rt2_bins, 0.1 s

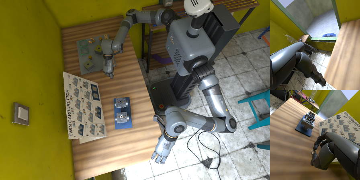R 559 -60 112, 0 0 -100, 43 90 0, 4, tips 17 30 107, 25 57 109, 6 44 67, -13 42 59. L 424 509 238, 1 0 -100, -64 -77 0, 96, tips 17 13 122, 29 -106 123, 6 -107 125, -18 -107 121. Base. Camera 523 502 1064, -8 -38 -92, -96 29 -3

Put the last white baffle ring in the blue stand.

0 128 149 131 128 128 126 254 128 128 128 128 128 128 128 128 128 128 128 128 128 128 128 128 128 128 0 128 128 128 128 128 128 128 128 128 128 128 128 128 128 128
